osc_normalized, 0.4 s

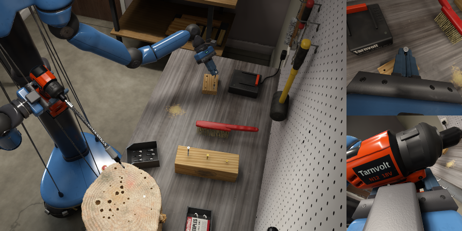R 326 126 454, -42 91 -1, 76 35 -54, 65. L 233 821 118, 71 21 -67, 28 -96 0, 4. Base. Camera 1134 203 1214, -55 24 -80, 42 91 -2

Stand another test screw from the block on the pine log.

[0.000, 0.000, 0.000, 0.000, 0.000, 0.000, -0.35, 0.361, -0.415, 0.155, -0.014, -0.034, -0.262, 1.00, 0.000, 0.000, 0.000]
